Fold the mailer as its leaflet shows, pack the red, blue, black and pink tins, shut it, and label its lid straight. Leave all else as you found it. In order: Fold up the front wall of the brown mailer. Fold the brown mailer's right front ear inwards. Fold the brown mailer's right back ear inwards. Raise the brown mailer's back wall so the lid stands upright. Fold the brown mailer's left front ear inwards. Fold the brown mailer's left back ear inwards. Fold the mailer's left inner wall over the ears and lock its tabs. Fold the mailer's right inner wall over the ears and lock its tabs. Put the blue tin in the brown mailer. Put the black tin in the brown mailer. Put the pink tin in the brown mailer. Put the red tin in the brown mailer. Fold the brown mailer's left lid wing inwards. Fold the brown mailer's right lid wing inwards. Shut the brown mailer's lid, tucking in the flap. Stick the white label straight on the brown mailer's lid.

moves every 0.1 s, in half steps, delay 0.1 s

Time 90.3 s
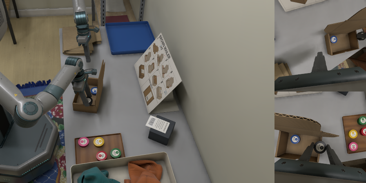C548 R463803505522598498491500400055e413737429 L455797576515595473488474404000e417713672

R520574577
R509596543
R504598519
R499580506
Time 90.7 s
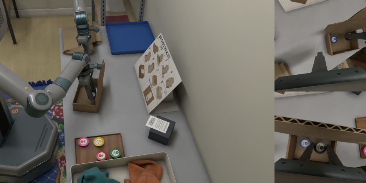C548 R467811520522598497491499400055e417742444 L455797576515595473488474404000e417713672

R497560500e492518509
R497536500
R499520498500500500510
hold
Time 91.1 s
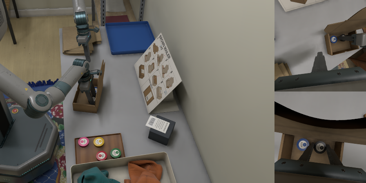C548 R467822521522597498491500400055e415747446 L455797576515595473488474404000e417713672

R499504498500500500500
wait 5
R498502497
hold
hold
R495468496
